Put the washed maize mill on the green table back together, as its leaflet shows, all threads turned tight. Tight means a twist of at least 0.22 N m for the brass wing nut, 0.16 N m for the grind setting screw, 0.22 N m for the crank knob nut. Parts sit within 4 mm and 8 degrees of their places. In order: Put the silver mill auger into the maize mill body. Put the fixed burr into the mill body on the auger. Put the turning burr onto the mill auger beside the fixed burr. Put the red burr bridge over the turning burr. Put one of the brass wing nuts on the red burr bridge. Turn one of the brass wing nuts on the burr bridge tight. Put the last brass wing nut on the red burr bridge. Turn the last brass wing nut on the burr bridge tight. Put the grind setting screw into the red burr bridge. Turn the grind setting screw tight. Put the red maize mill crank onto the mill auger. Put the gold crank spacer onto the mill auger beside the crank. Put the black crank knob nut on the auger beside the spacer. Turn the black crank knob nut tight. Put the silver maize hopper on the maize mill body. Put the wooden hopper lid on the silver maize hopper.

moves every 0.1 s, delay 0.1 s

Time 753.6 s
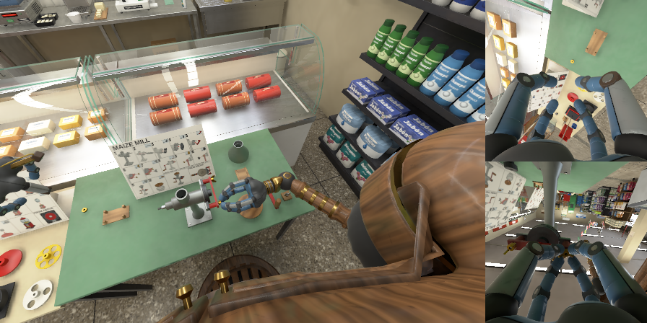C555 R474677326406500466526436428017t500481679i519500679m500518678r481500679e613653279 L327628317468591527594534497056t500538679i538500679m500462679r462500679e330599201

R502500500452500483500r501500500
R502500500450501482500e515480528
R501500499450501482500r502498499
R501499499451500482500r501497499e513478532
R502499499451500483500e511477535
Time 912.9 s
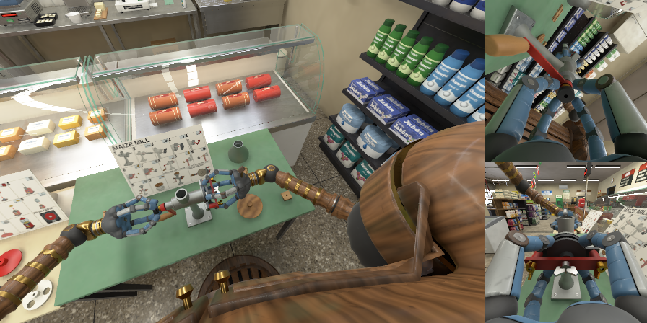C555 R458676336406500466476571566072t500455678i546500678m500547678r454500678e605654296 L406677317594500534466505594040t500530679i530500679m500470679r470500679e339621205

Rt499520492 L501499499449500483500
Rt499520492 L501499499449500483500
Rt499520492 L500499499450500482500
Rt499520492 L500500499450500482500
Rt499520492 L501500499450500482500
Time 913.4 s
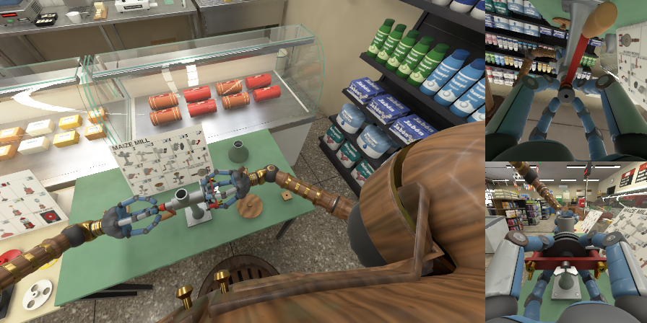C555 R458676336406500466476571566072t500455678i546500678m500547678r454500678e605654296 L406677317594500534484589543040t500530679i530500679m500470679r470500679e329605218

Rt499520492 L501499499450500482500
Rt499520492r528500489 L501499499450501482500e494474539
Rt499520492 L501499499453501483500e497482531
Rt499520492 L500499500455500484500e499493513
Rt499520492 L501500499456500485500e500500503
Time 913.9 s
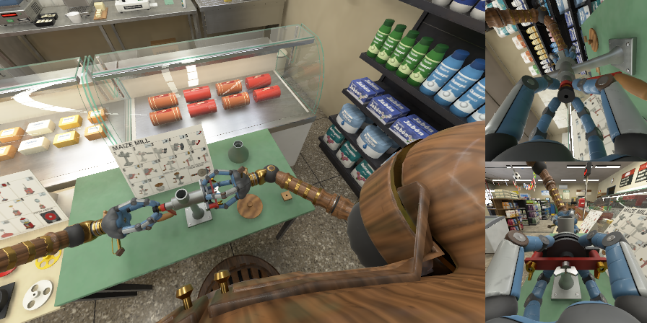C555 R458677335406500466476571566072t500455678i546500678m500547678r454500678e605654296 L406677317594500534518585451040t500530679i530500679m500470679r470500679e325591235

Rt499520492r529500488 L500499499457500485500e500500500
Rt499520492 L500499499456500484500e501503501
Rt499520492 L501499499456500484500e501503501
Rt499520492r528500489 L501499499456500484500t500497500i496500500m500504500r505500500e500500500
Rt499520492 L501499499456500484500t500495500i495500500m500505500r506500500e500501501
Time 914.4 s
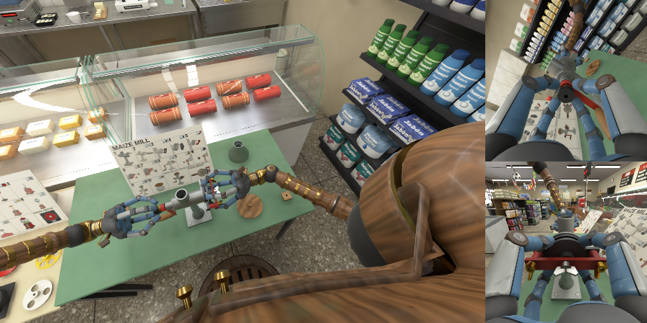C555 R458677335406500466476571566072t500455678i546500678m500547678r454500678e605654296 L406677317594500534533511406040t500530679i530500679m500470679r470500679e325591236

Rt499520492r529500488 L500500499458500485500i495500500m500505500r506500500e501503501
Rt499520492 L500500500474500491500t500495500i495500500m500506500r506500499
Rt499520492i478500492r528500489 L501499499491500497500t500495500i495500500m500506500r502500499
Rt499520492 L501499499t500498499i496500498m499504498r505500498
Rt499520492r529500488 Lt500493496i488499493m499512493r514500493
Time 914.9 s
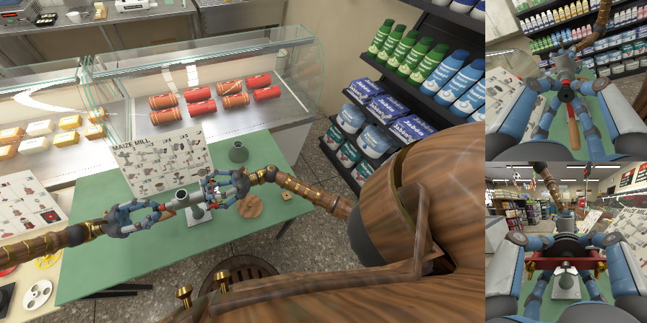C555 R458677335406500466476571566072t500455678i546500678m500547678r454500678e605654296 L406677317594500534530451418030t500525679i525500680m501475680r475500680e325590237

Rt499520492 Lt500488493i480500489m499520488r522501489
Rt499520492 Lt500490495i484499492m499516491r517501491
Rt499520492 L500499499503500501500t500491495
Rt499520492 L500499499520500507500
Rt499520492 L501499499540500514500i485500492m500515492e504522470
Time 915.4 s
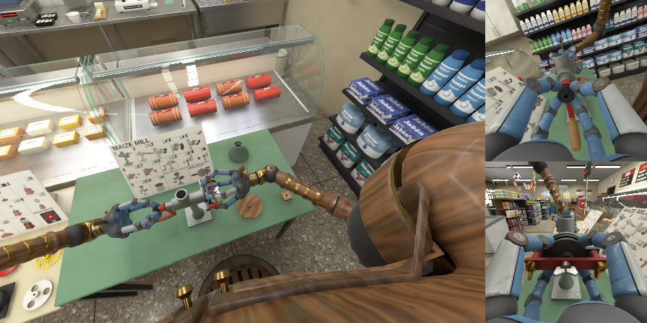C555 R458677335406500466476571566072t500455678i546500678m500547678r454500678e605654296 L406677317594500534530453417028t500524678i524500679m500476679r476500679e325591236

Rt499520492 L501499498549500517500t500490495i485501492m501516492r518499491
Rt499520492 L500499498551500518500t500489494i482501490m501518490r520499489
Rt499520492 L500500499551500518500t500487493i480501489m501520489r522499488
Rt499520492m499471488 L500500499551500518500i479501488m501521488r523499487
Rt499520492 L500500499551500518500
